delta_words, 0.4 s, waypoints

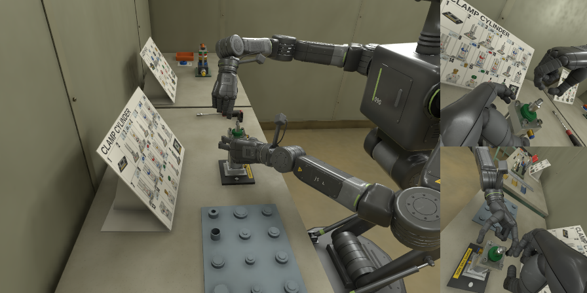R 40 408 841, 1 100 0, -11 0 -99, 8, tips 17 30 106, 18 62 108, 6 43 74, -10 40 66, -22 39 60. L 69 467 793, -8 34 94, 100 0 8, 75, tips 15 -2 124, 23 -92 125, 6 -92 125, -10 -41 66, -22 -39 59. Base. Camera 614, 1 53 85, 100 -2 0

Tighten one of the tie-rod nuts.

R down 8 tipaway 0 close 4t500503500i500499500m500500500r500500500l500500500 L away 3 tipaway 0 close 1t500497500i500503500m500502500r500500500l500500500 B501500500
